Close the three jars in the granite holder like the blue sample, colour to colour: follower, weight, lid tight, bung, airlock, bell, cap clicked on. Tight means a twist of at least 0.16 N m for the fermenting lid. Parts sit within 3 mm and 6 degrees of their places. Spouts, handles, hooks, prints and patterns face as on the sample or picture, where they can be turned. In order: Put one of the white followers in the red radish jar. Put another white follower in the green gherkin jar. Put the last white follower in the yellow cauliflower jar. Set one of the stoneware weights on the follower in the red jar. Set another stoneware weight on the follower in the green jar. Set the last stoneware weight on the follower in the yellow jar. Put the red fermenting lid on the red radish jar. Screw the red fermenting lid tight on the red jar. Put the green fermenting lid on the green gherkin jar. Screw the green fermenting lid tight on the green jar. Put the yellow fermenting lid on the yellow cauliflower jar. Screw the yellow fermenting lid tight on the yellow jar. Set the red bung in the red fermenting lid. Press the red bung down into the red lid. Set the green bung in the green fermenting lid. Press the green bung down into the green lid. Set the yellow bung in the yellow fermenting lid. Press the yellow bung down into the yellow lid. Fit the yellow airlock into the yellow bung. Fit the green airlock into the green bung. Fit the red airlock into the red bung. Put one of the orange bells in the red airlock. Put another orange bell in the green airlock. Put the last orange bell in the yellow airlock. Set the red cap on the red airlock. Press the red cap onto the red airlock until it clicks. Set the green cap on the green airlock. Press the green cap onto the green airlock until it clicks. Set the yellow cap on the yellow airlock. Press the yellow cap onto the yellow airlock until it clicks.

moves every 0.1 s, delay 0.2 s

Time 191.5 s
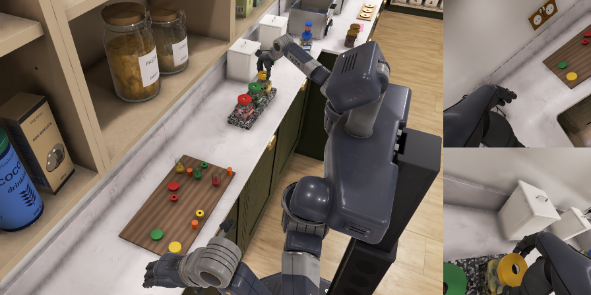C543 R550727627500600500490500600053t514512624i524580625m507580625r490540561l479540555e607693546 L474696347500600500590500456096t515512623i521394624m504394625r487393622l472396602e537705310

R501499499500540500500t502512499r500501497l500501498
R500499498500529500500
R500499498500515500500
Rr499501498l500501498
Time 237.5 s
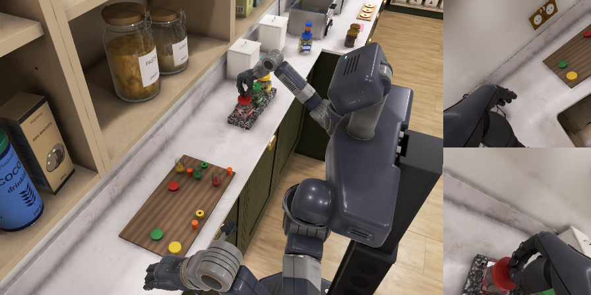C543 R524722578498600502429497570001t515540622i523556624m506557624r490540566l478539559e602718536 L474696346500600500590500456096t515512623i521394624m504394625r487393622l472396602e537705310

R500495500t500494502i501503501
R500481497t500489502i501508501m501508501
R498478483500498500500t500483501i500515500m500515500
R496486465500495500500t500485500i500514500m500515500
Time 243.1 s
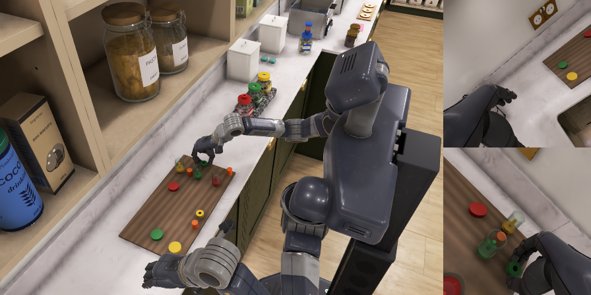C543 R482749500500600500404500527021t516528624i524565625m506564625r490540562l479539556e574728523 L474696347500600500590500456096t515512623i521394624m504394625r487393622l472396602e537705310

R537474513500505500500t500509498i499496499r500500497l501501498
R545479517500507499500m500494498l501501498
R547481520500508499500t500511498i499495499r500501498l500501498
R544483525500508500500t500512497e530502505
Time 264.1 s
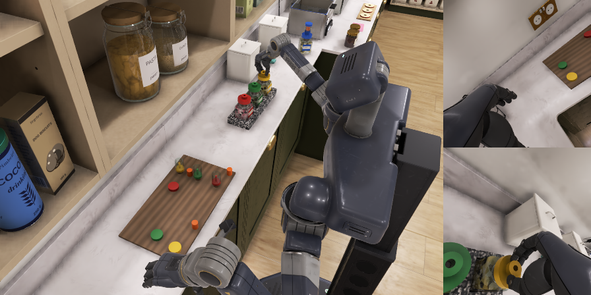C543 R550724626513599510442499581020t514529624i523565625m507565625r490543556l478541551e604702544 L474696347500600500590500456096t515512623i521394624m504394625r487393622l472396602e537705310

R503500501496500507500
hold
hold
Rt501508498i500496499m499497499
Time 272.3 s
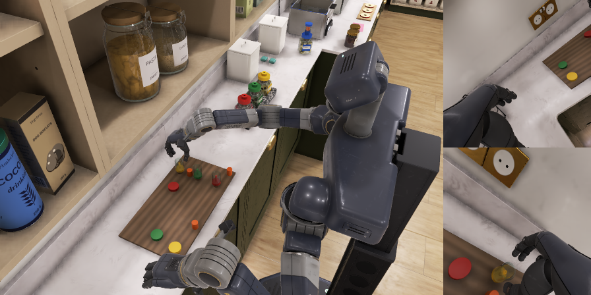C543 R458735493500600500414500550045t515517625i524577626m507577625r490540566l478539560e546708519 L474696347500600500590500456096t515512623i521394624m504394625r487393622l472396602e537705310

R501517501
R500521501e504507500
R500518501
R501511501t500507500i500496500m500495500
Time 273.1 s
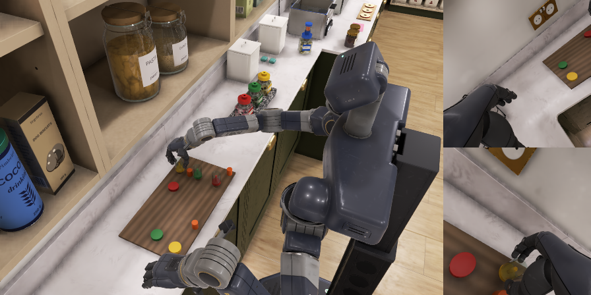C543 R458746493500600500414500550034t515523625i524572625m507572625r490540566l478539560e548713518 L474696347500600500590500456096t515512623i521394624m504394625r487393622l472396602e537705310

Rt500505500i500494500m500494500
Rt500500499i500497500m500500499
Rt500507498i499498499m500497498l500500499
Rt501513497i499496499m500495498r500500497l501500497
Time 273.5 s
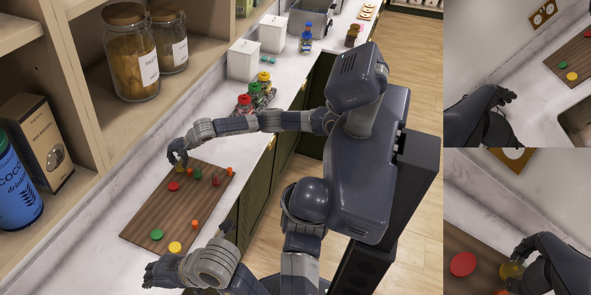C543 R458746493500600500414500550029t515524625i524568626m507569626r490540566l478539560e548713518 L474696347500600500590500456096t515512623i521394624m504394625r487393622l472396602e537705310

Rt502517496i499494498m499493498
Rr500500497l501501497
R501498501t501515496i499493498m500492497r500500497l501500498
R501492501l500500498
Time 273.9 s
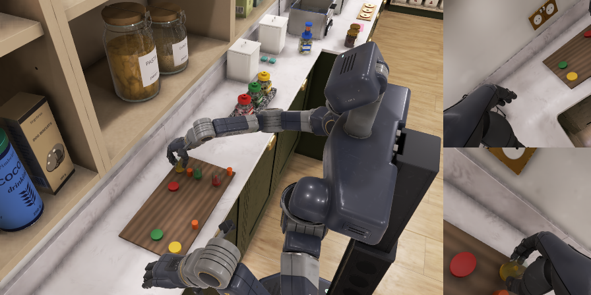C543 R458746493500600500414500550027t515527624i524568625m506569625r490540563l479539557e548713518 L474696347500600500590500456096t515512623i521394624m504394625r487393622l472396602e537705310

R501485500r500500497l500500498
R502473500
R502463501m499492498r500501497l500501498
R503458501
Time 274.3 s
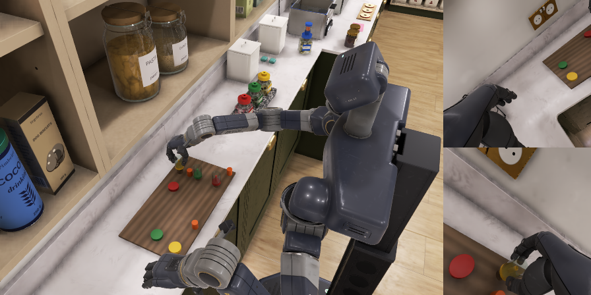C543 R458737493500600500414500550026t515527624i524568625m507569625r490540559l479540554e546710519 L474696347500600500590500456096t515512623i521394624m504394625r487393622l472396602e537705310

R505457502500501500500e491477504
R511458505r500501498l500501498e496479507
R519461508500502500500e501483509
R529467513500503500500e508490513
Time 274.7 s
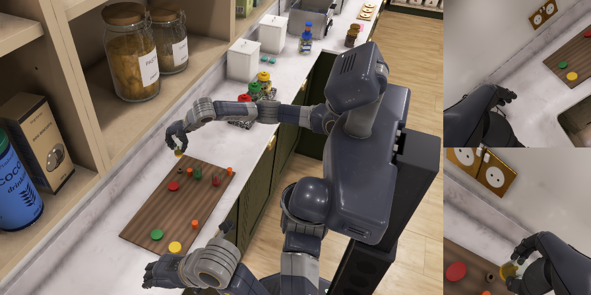C543 R460721494500600500414500551026t515527624i524568625m506569625r490541557l479541552e543701521 L474696347500600500590500456096t515512623i521394624m504394625r487393622l472396602e537705310

R536474516500504500500r499501499e514496516
R535484516500504500500e516498516
R531492514500503499500e516503513
R530496514500503499500e517506512
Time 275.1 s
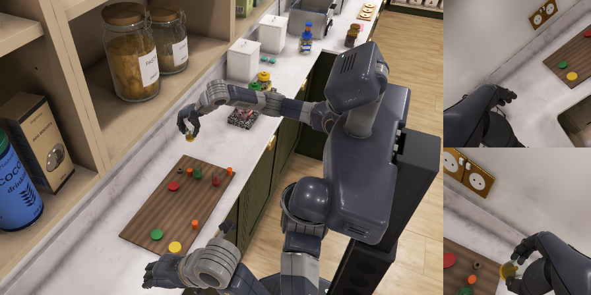C543 R473709500499600500417499556026t515527624i524568625m506569625r490542556l478542551e549698527 L474696347500600500590500456096t515512623i521394624m504394625r487393622l472396602e537705310

R532497517499504500500e523500517
R537496524500504500500e534490526
R541496532500504500500e546482531
R540496537500505499500e552477530
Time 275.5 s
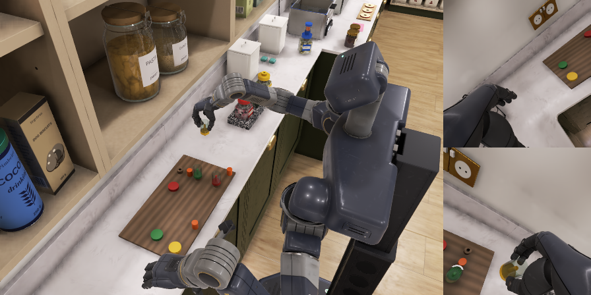C543 R488707508499600500420499560026t515527624i524568625m506569625r490542556l478542551e560698536 L473696347500600500590500456096t515512623i521394624m504394625r487393622l472396602e537705310

R536496541500505499500e552482523
R530497544499504500500e546495513
R526497546499503500500e542504507
R524497548500503499500e536507503
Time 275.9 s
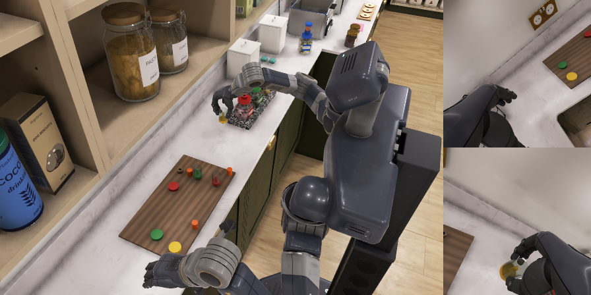C543 R505706529499600500425500566026t515527624i524568625m506569625r490542556l478542551e583692546 L474696347500600500590500456096t515512623i521394624m504394625r487393622l472396602e537705310

R523498548500503500500e534506501
R523498548500504500500e531504500
R523497548501504500500e526504498
R523497548501503500500e525501498
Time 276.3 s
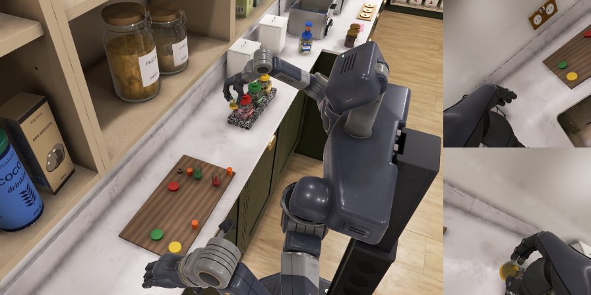C543 R514705547500600499428500569026t515527624i524568625m506569625r490542556l478542551e598694546 L474696347500600500590500456096t515512623i521394624m504394625r487393622l472396602e537705310

R523497548500503500500
R523497548500504500500t500514496r500501500
R523497548501504500500
R523497548501503500500
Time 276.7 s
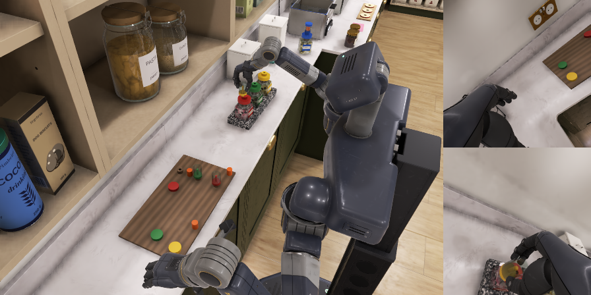C543 R524704569500600499432500573026t515527624i524568625m506569625r490543556l478542551e608695545 L474696347500600500590500456096t515512623i521394624m504394625r487393622l472396602e537705310

R523497548501503500500
R523497548500503500500
R523498547500503500500
R522497547501504500500
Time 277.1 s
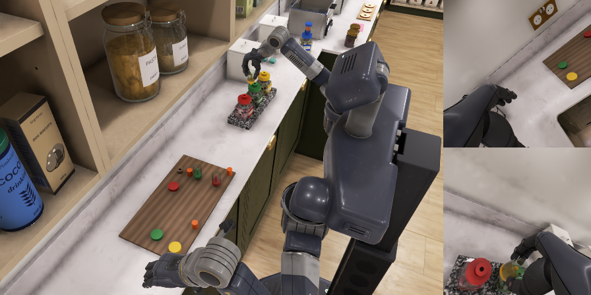C543 R534703591500600499435501576026t514527624i524568625m506569625r490543556l478542551e611693545 L474696347500600500590500456096t515512623i521394624m504394625r487393622l472396602e537705310

R522497547501504500500
R523497547501503500500e495486503
R522498546501503500500e493481504
R520505541501503501500
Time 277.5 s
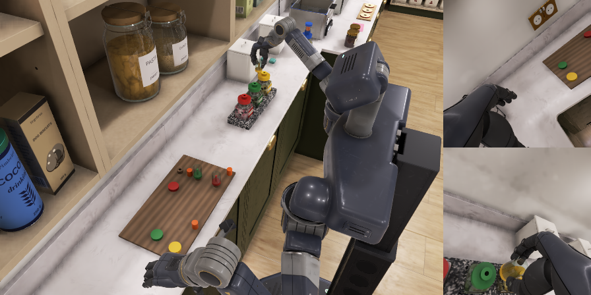C543 R544702613500600499439501579026t514527624i524568625m506569625r490543556l478542551e609688546 L474696347500600500590500456096t515512623i521394624m504394625r487393622l472396602e537705310

R515513532501503501500
R509515518
R503513506
R500507500
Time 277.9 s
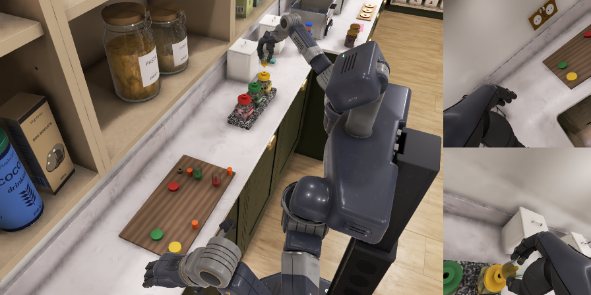C543 R550707627500600500442500582026t514527624i524568625m506569625r490543556l478542551e606685547 L474696347500600500590500456096t515512623i521394624m504394625r487393622l472396602e537705310

R500501498
hold
hold
hold
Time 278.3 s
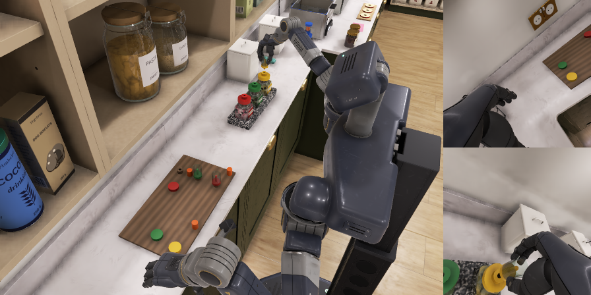C543 R550709627500600500442500582026t514527624i524568625m506569625r490543556l478542551e606687547 L474696347500600500590500456096t515512623i521394624m504394625r487393622l472396602e537705310

hold
R500499498
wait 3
R501503498
R501507498
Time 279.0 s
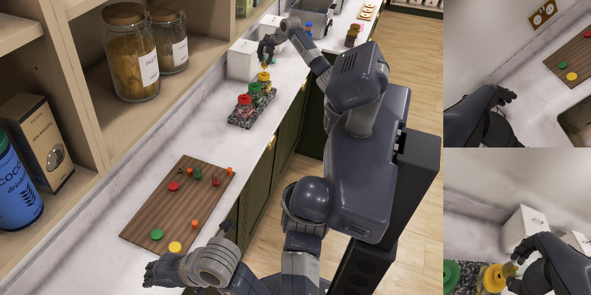C543 R550709627500600500442500582026t514527624i524568625m506569625r490543556l478542551e606687547 L474696347500600500590500456096t515512623i521394624m504394625r487393622l472396602e537705310

R502508499
R502508499
R501508499
R501507499
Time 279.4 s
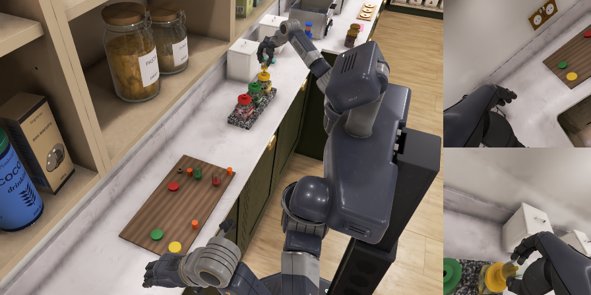C543 R550713627500600500442500582026t514527624i524568625m506569625r490543556l478542551e607690546 L474696347500600500590500456096t515512623i521394624m504394625r487393622l472396602e537705310

hold
hold
hold
hold
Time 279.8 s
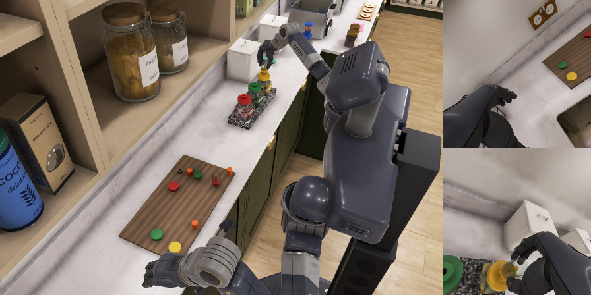C543 R550715627500600500442500582026t514527624i524568625m506569625r490543556l478542551e607691546 L474696347500600500590500456096t515512623i521394624m504394625r487393622l472396602e537705310

R501503499t502517496i499491498m500491497
R501508499t503526491i499487496m500486494
R501512499t503528490i498486496
R501514499m499485494
R501518499m499486495
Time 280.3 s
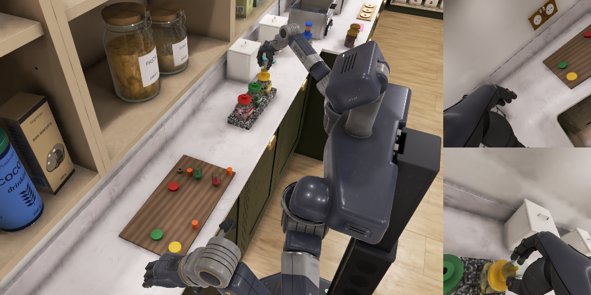C543 R550717627499600500442499582025t515527624i524567625m506568625r490543556l478542551e607693546 L474696347500600500590500456096t515512623i521394624m504394625r487393622l472396602e537705310

R501522500
R501522501
hold
hold
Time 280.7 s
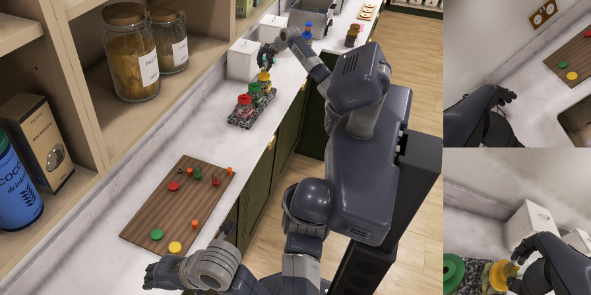C543 R550718626499600503442497581025t514527624i523567625m506568624r490543556l478542551e607694545 L474696346500600500590500456096t515512623i521394624m504394625r487393622l472396602e537705310

R502513501
R502507501
R502501501e501495501
R502496500498500499500e501492501
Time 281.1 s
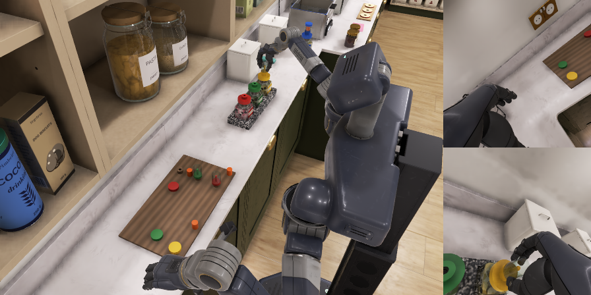C543 R550718626499600502442498581025t514527624i523566625m506568624r490543556l478542551e607694545 L474696347500600500590500456096t515512623i521394624m504394625r487393622l472396602e537705310

R502495500
R501496499
hold
hold
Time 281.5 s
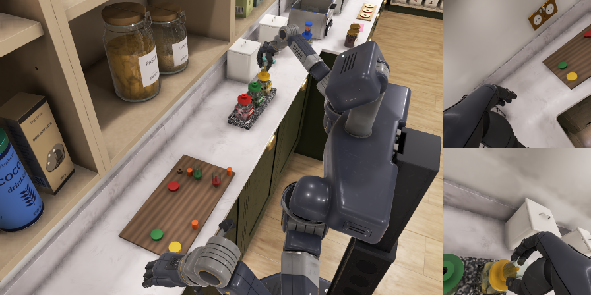C543 R550717627500600500442500581025t515526624i523566625m506568624r490543556l478542551e607692546 L474696348500600500590500456096t515512623i521394624m504394625r487393622l472396602e537705310

Rt502523493i499491498m500490497
Rt501508498i500497499m500496499
Rt500499500i500501500m500501500
Rt500498500i500502500m500502500
Rt500497500i500503500m500503500
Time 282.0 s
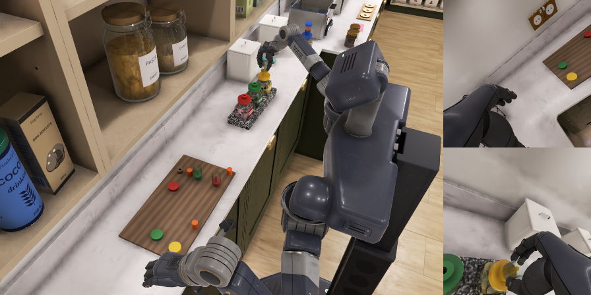C543 R550717627500600500442500581028t515525624i523567625m506568625r490543556l478542551e607692546 L474696348500600500590500456096t515512623i521394624m504394625r487393622l472396602e537705310

Rt500497500i500504500m500504500
Rt500494500i500506500m500505500r500498503l500500503
Rt500496500i500504500m500503500r500497504l500499503
Rr500499505l501498506
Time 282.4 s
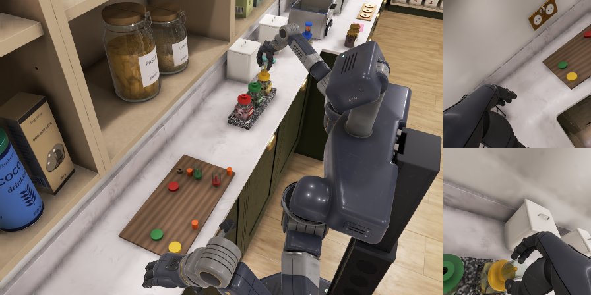C543 R550716627500600500442500582037t515521625i523572625m506573625r490542557l478541552e607691546 L474696347500600500590500456096t515512623i521394624m504394625r487393622l472396602e537705310

R501499499t500498500i500503500m500502500r500499503l500499503
R501493499r500500502l500500503
R501486498r500500502l500500502
R500476492r500500502
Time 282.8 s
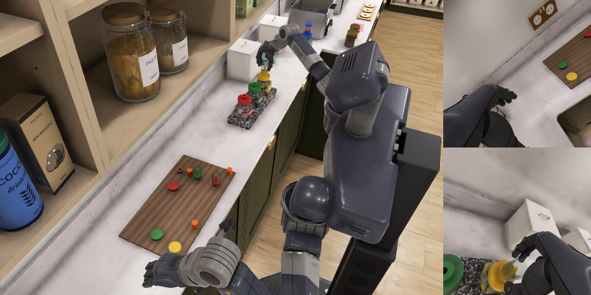C543 R550715627500600500442500582043t515518624i523576625m506576625r490540562l478540557e607691546 L474696347500600500590500456096t515512623i521394624m504394625r487393622l472396602e537705310

R498471484500498500500t500499500m501501500r500500502
R496482469500496500500r500500502l501500501
R493497455500495500500r500500502e521516493
R492507449500494500500r500500502
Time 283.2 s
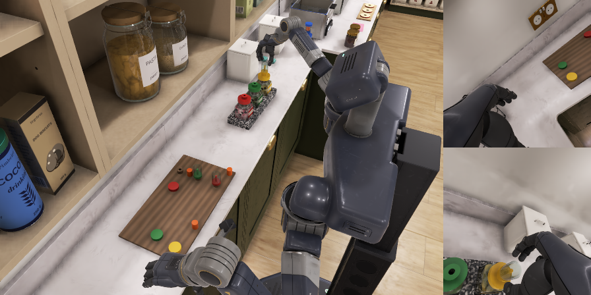C543 R549706619500600500440500580045t515517624i523577625m507577625r490540564l478540558e610689546 L474696347500600500590500456096t515512623i521394624m504394625r487393622l472396602e537705310

R492510448499494500500l500499501
R492510448499494500500
R492510448499494500500e512519490
R491510448499493500500e510517490
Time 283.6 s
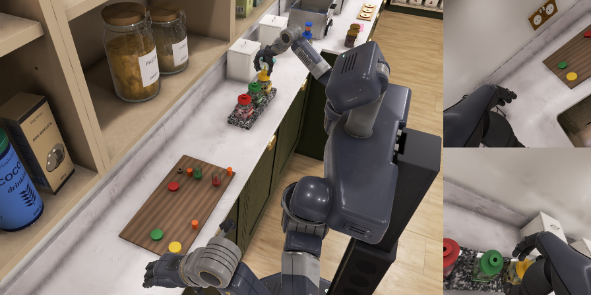C543 R545709597500600501433500574045t515516624i523577625m507577625r490540566l478539560e618699541 L474696347500600500590500456096t515512623i521394624m504394625r487393622l472396602e537705310

R490510448499493500500e506517491
R489510449499494500500e503516492
R487511449499494500500e500514494
R485510450499493500500e496512496
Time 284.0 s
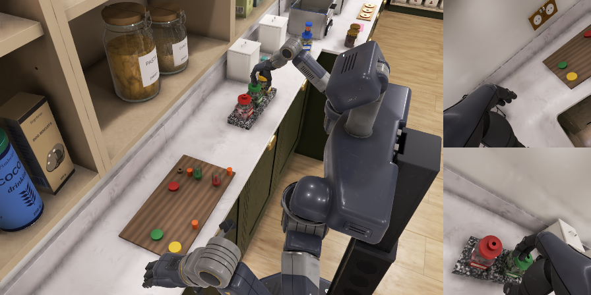C543 R540714571500600501425500566045t515516624i523577625m507577625r490540566l478539560e621707537 L474696347500600500590500456096t515512623i521394624m504394625r487393622l472396602e537705310

R483510451499493500500e492510498
R481510452499494500500e488507500
R479510453500494500500
R477510454500493500500
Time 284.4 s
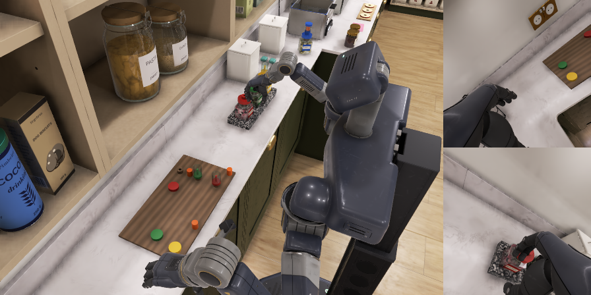C543 R532719552500600500420500560045t515516624i523577625m507577625r490540566l478539560e618711536 L474696347500600500590500456096t515512623i521394624m504394625r487393622l472396602e537705310

R475509456499493500500
R473509457499494500500e472501506
R472510458500494501500e469499505
R470509459500494501500e465499504
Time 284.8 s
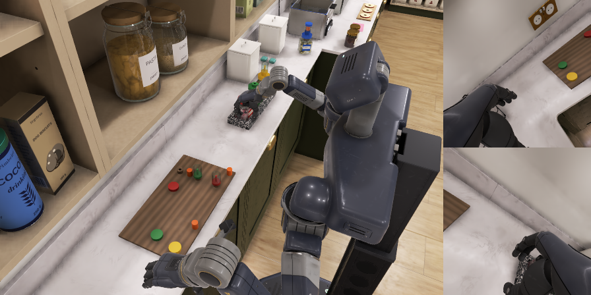C543 R521723532501600500414500551045t515516624i523577625m507577625r490540566l478539560e607713538 L474696347500600500590500456096t515512623i521394624m504394625r487393622l472396602e537705310

R468509461499494500500e461499502
R466509462500494500500e459498500
R466509463500494500500e458498497
R466509464500494501500e459498494
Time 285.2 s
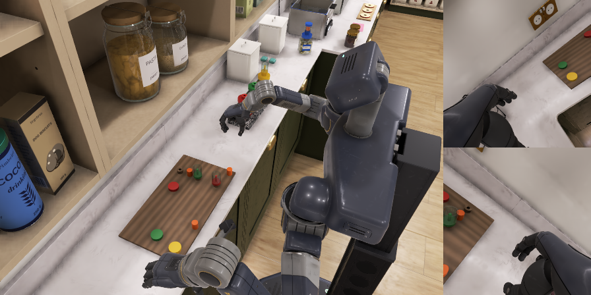C543 R506727515500600500410500543045t515516624i523577625m507577625r490540566l478539560e590712539 L474696347500600500590500456096t515512623i521394624m504394625r487393622l472396602e537705310

R465509463500494501500e459497491
R465509463500494501500e459496488
R466509464500494500500e462496487
R469508467500494500500
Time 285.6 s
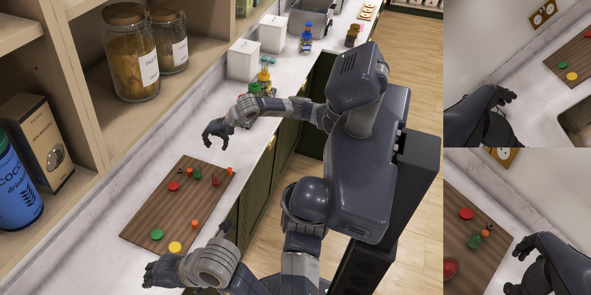C543 R488732496500600500406500533045t515516624i523577625m507577625r490540566l478539560e571711535 L474696347500600500590500456096t515512623i521394624m504394625r487393622l472396602e537705310

R473507471500495501500
R481505479499496501500
R489502489
R496500496
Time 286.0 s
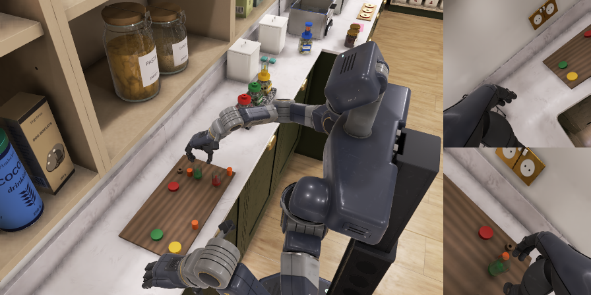C543 R477735485501600500404501527045t515516624i523577625m507577625r490540566l478539560e558710529 L473696347500600500590500456096t515512623i521394624m504394625r487393622l472396602e537705310

R500500499500500501500
hold
hold
R502499501
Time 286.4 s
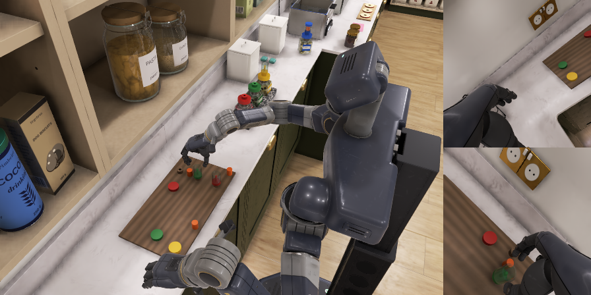C543 R476735484500600500404500527045t515516624i523577625m507577625r490540566l478539560e556710528 L474696347500600500590500456096t515512623i521394624m504394625r487393622l472396602e537705310

hold
R502499502
R503499502
R503499502
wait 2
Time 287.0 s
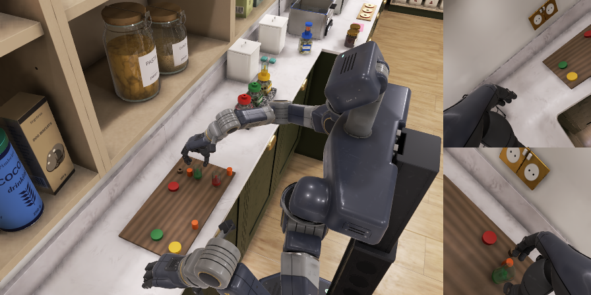C543 R476735484500600500404500527045t515516624i523577625m507577625r490540566l478539560e557710528 L474696347500600500590500456096t515512623i521394624m504394625r487393622l472396602e537705310

R501505500
R501511500
R501517501e505506500
R500520501e506507500
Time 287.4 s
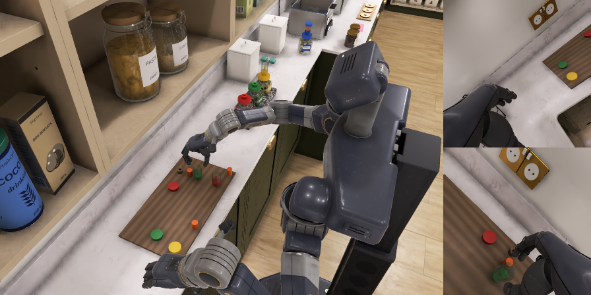C543 R476738484500600500404500526045t515516624i523577625m507577625r490540566l478539560e558711528 L474696347500600500590500456096t515512623i521394624m504394625r487393622l472396602e537705310

R501517500
R501511500t500505500i500496500m500497500
R501505501m500496500
Rt500505500i500496500m500496500
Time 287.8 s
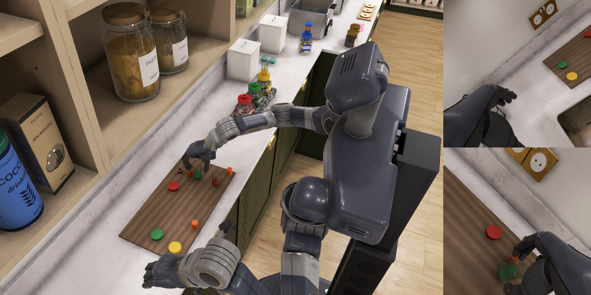C543 R476745484500600500404500527045t515517625i523577625m507577625r490540566l478539560e560714527 L474696347500600500590500456096t515512623i521394624m504394625r487393622l472396602e537705310

Rt500505500i500496501m500496501
Rt500504500i500496501m500496501
Rt500505500i500495500m500495500
Rt500505500i500493500m500494500
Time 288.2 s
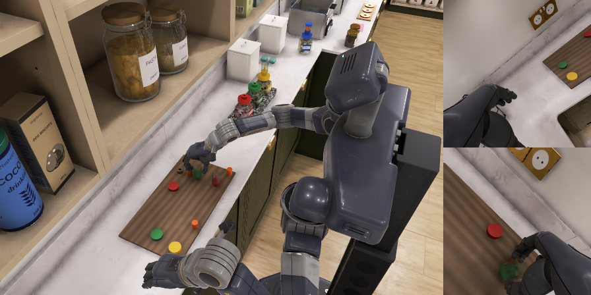C543 R476746485500600500404500527033t515523625i523571626m507572625r490540566l478539560e560714527 L474696347500600500590500456096t515512623i521394624m504394625r487393622l472396602e537705310

Rt500500499i500497500m500494500
Rt501504499i500497499m500499499
Rt501511497i499496498m499498498r500500498l501501498
Rt501517496i499493498m499496498r500500497
